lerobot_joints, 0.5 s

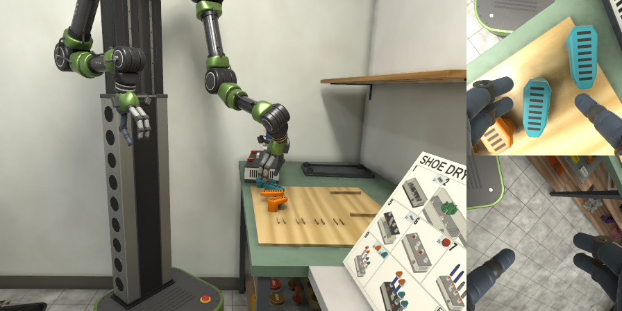R joints -1 -46 139 0 -111 1, 200 -220 238, 37 0 -93, 93 0 37, 60, tips 0 -39 145, 12 38 146, -12 38 146. L joints -14 10 66 -36 -99 -79, 437 185 82, -24 0 -97, -1 100 0, 63, tips 0 41 145, 12 -40 147, -12 -40 147. Torso joints 838. Base. Camera 1068 -803 396, -62 76 -21, 77 64 1
{"right_j1.pos": -0.7, "right_j2.pos": -45.8, "right_j3.pos": 138.8, "right_j4.pos": 0.3, "right_j5.pos": -111.3, "right_j6.pos": 0.8, "right_grip.pos": 47, "right_thumb_x.pos": 0.0, "right_thumb_y.pos": -39.1, "right_thumb_z.pos": 145.1, "right_index_x.pos": 11.5, "right_index_y.pos": 37.6, "right_index_z.pos": 146.3, "right_middle_x.pos": -11.5, "right_middle_y.pos": 37.6, "right_middle_z.pos": 146.3, "left_j1.pos": -14.5, "left_j2.pos": 9.8, "left_j3.pos": 66.4, "left_j4.pos": -35.6, "left_j5.pos": -99.1, "left_j6.pos": -78.6, "left_grip.pos": 50, "left_thumb_x.pos": 0.0, "left_thumb_y.pos": 40.6, "left_thumb_z.pos": 145.1, "left_index_x.pos": 11.5, "left_index_y.pos": -39.5, "left_index_z.pos": 147.0, "left_middle_x.pos": -11.5, "left_middle_y.pos": -39.7, "left_middle_z.pos": 146.8, "t1.pos": 838.4, "forward.pos": 0.0, "left.pos": 0.0, "turn_left.pos": 0.0}

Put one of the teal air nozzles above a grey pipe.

{"right_j1.pos": -0.7, "right_j2.pos": -45.8, "right_j3.pos": 138.8, "right_j4.pos": 0.3, "right_j5.pos": -111.3, "right_j6.pos": 0.8, "right_grip.pos": 48, "right_thumb_x.pos": 0.0, "right_thumb_y.pos": -39.6, "right_thumb_z.pos": 144.9, "right_index_x.pos": 11.5, "right_index_y.pos": 37.4, "right_index_z.pos": 146.4, "right_middle_x.pos": -11.5, "right_middle_y.pos": 37.4, "right_middle_z.pos": 146.4, "left_j1.pos": -15.0, "left_j2.pos": 11.3, "left_j3.pos": 64.3, "left_j4.pos": -35.2, "left_j5.pos": -98.9, "left_j6.pos": -77.7, "left_grip.pos": 51, "left_thumb_x.pos": 0.0, "left_thumb_y.pos": 41.0, "left_thumb_z.pos": 145.2, "left_index_x.pos": 11.5, "left_index_y.pos": -39.7, "left_index_z.pos": 146.9, "left_middle_x.pos": -11.5, "left_middle_y.pos": -39.8, "left_middle_z.pos": 146.8, "t1.pos": 838.4, "forward.pos": 0.0, "left.pos": 0.0, "turn_left.pos": 0.0}
